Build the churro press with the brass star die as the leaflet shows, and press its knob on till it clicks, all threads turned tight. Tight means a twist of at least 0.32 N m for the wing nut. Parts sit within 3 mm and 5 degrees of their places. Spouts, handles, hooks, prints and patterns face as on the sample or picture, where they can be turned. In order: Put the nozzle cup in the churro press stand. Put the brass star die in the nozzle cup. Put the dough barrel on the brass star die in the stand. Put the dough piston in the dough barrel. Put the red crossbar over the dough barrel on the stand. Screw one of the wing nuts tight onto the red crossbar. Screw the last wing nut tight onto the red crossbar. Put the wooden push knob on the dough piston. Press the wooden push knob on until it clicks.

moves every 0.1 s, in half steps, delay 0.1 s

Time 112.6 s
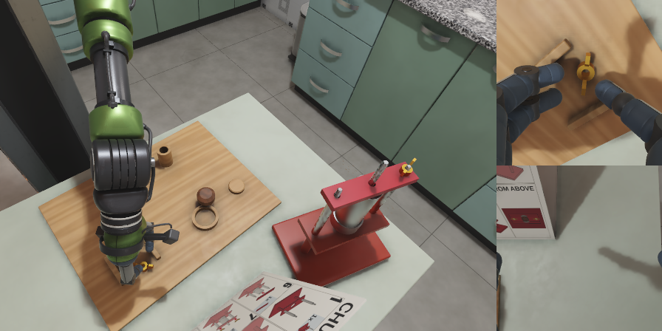C554 R416614235540582459428499430126t500425646i512574647m488574647e361569330 L457658305500599512494512401027t500523645i512479646m488478646e438564392

L500528519525502498500
L498526511
L495516503
L492508498
L489506498t500503501
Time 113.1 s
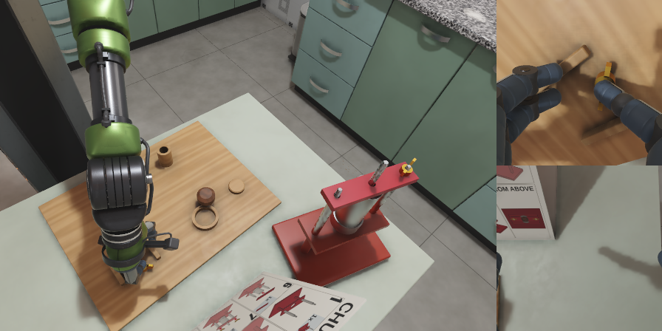C554 R416614235540582459428499430126t500425646i512574647m488574647e361569330 L456662307501597522493522403025t500520644i512478646m488478646e440561385

L488502496i500503500m500503500
L492490498498500501500t500501501i500502500m500502500
L494478499496500500500t500498500i500504499m500504499
L497474492484500501500t500496499i500503499m500503499
L499478484472500501500t500495499i500504499m500504499
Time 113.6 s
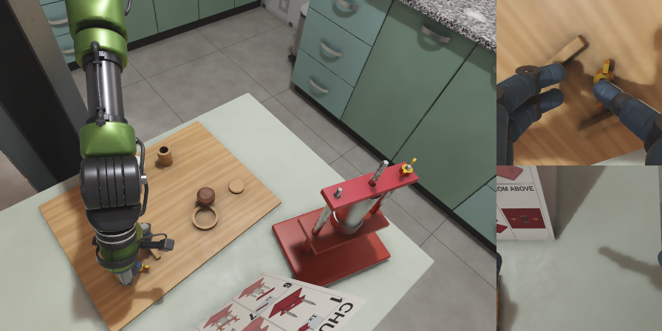C554 R416615235540582459428499430126t500425646i512574647m488574647e361569330 L455659305501598519493519402020t500518644i512482646m488481646e439562387

L497488478468500502500t500503501i500498501m500498501
L498494475468498502500t500503502i500498501m500498501
Li500498501m500498501
hold
L501498497496500500500
